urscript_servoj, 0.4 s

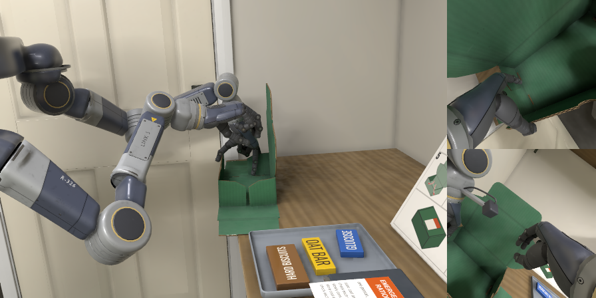R joints -9 51 -51 91 -16 -71 51, 570 128 996, 60 17 -78, 76 20 62, 15, tips 16 32 124, 24 62 125, 6 62 125, -10 40 66, -21 39 59. L joints 43 64 -55 71 41 -100 9, 546 340 861, -42 12 -90, -91 -5 42, 96, tips 16 9 122, 24 -104 125, 6 -106 125, -10 -40 66, -21 -39 60. Torso joints 504. Base. Camera 472 -860 1247, 3 96 -27, 100 -5 -6
servoj([-0.1624, 0.8816, -0.8849, 1.5920, -0.2777, -1.2395, 0.8867]) # right
rq_move(216) # right
set_thumb([0.016, 0.032, 0.124]) # right
set_index([0.024, 0.062, 0.125]) # right
set_middle([0.006, 0.062, 0.125]) # right
set_ring([-0.010, 0.040, 0.066]) # right
set_little([-0.021, 0.039, 0.059]) # right
servoj([0.7431, 1.1130, -0.9589, 1.2371, 0.7235, -1.7402, 0.1556]) # left
rq_move(0) # left
set_thumb([0.016, 0.009, 0.122]) # left
set_index([0.024, -0.104, 0.125]) # left
set_middle([0.006, -0.106, 0.125]) # left
set_ring([-0.010, -0.040, 0.066]) # left
set_little([-0.021, -0.039, 0.060]) # left
set_torso([0.504])
set_base([0.000, 0.000, 0.0000])

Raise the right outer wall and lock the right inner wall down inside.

servoj([-0.1673, 0.9741, -0.8587, 1.4598, -0.2315, -1.1656, 0.8856]) # right
set_thumb([0.015, 0.032, 0.124]) # right
set_index([0.024, 0.063, 0.126]) # right
set_middle([0.006, 0.062, 0.126]) # right
servoj([0.7256, 1.1132, -0.9800, 1.2006, 0.7221, -1.7514, 0.1385]) # left
set_thumb([0.015, 0.008, 0.122]) # left
set_index([0.015, -0.091, 0.127]) # left
set_middle([0.011, -0.118, 0.123]) # left
set_torso([0.503])
